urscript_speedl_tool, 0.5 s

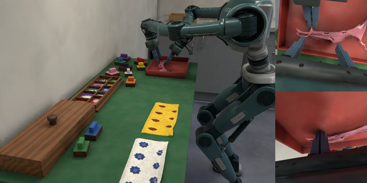R 185 468 1557, -53 84 5, -10 0 -99, 2. L 126 437 1537, 32 94 -8, -25 0 -97, 81. Base. Camera 490, 0 40 92, 100 0 0

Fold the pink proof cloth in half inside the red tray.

speedl(in_tool([0.005, -0.002, -0.003, 0.13, -0.20, 0.19]), a=5) # right
rq_move(255) # right
speedl(in_tool([0.023, -0.009, 0.026, -0.01, -0.23, 0.04]), a=5) # left
rq_move(66) # left
set_base([0.000, 0.000, 0.000])
